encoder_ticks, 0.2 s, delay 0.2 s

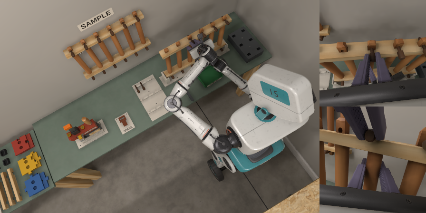R joints 31 -12 -25 86 -17 -31 19, 702 51 293, 94 33 0, 33 -94 0, 31. L joints 98 23 -76 94 55 -83 73, 633 44 375, 75 -12 -65, -1 -99 16, 16. Torso joints 386. Base. Camera -54 480 1631, 33 -6 -94, -48 -87 -12
2406,1910,1758,3028,1853,1695,2259,31,3159,2305,1188,3118,2673,1103,2879,16,386,0,0,2048

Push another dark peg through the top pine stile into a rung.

2409,1915,1754,3027,1864,1696,2257,48,3157,2307,1186,3127,2660,1099,2891,31,386,0,0,2048
